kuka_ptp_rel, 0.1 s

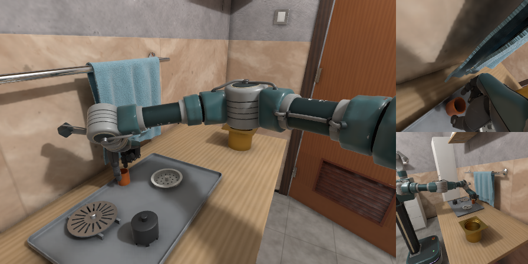R joints 85 23 -94 63 -129 89 -77, 709 -178 50, 3 -1 -100, 51 -86 2, 31, tips 15 15 125, 15 78 125, 6 44 74, -10 40 66, -22 39 60. Torso joints 592. Base. Camera 245 181 418, 45 -80 -40, -87 -50 2

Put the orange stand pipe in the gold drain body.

GRIP(27.4)
SET_thumb({thumb_x 0.1, thumb_y 3.9, thumb_z 0.0})
SET_index({index_x 0.4, index_y -2.8, index_z -0.1})
